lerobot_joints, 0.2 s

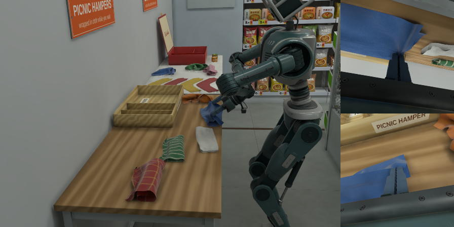R joints 59 41 -107 133 -6 -92 102, 397 -123 61, 81 0 -58, 0 -100 0, 2. L joints 75 23 -121 128 6 -97 -60, 395 68 61, 81 -2 -58, 1 100 -1, 2. Torso joints 418. Base. Camera 353 1859 706, 14 -93 -34, -99 -14 -4
{"right_j1.pos": 59.3, "right_j2.pos": 40.6, "right_j3.pos": -106.7, "right_j4.pos": 132.7, "right_j5.pos": -6.1, "right_j6.pos": -91.9, "right_j7.pos": 102.5, "right_grip.pos": 2, "left_j1.pos": 75.1, "left_j2.pos": 22.9, "left_j3.pos": -121.0, "left_j4.pos": 128.0, "left_j5.pos": 6.3, "left_j6.pos": -97.3, "left_j7.pos": -60.5, "left_grip.pos": 2, "t1.pos": 417.6, "forward.pos": 0.0, "left.pos": 0.0, "turn_left.pos": 0.0}

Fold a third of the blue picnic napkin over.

{"right_j1.pos": 59.7, "right_j2.pos": 38.7, "right_j3.pos": -105.5, "right_j4.pos": 130.3, "right_j5.pos": -4.4, "right_j6.pos": -91.3, "right_j7.pos": 102.0, "right_grip.pos": 0, "left_j1.pos": 76.2, "left_j2.pos": 25.0, "left_j3.pos": -121.2, "left_j4.pos": 127.4, "left_j5.pos": 6.3, "left_j6.pos": -94.5, "left_j7.pos": -61.1, "left_grip.pos": 1, "t1.pos": 418.1, "forward.pos": -9.7, "left.pos": -7.8, "turn_left.pos": 0.0}
